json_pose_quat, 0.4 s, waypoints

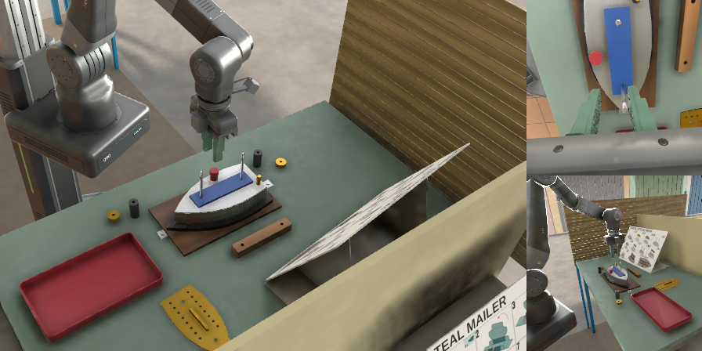R 511 -98 180, -1 0 -100, 91 -42 -1, 30. Base. Camera 1009 -903 1036, -30 65 -70, 87 48 7
{"arm": {"position": [0.511, -0.098, 0.180], "rotation": [0.001, -0.842, -0.539, 0.003], "gripper": 0.030}, "base": [0.000, 0.000, 0.000]}

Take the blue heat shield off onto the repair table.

{"arm": {"position": [0.512, -0.098, 0.179], "gripper": 0.054}}
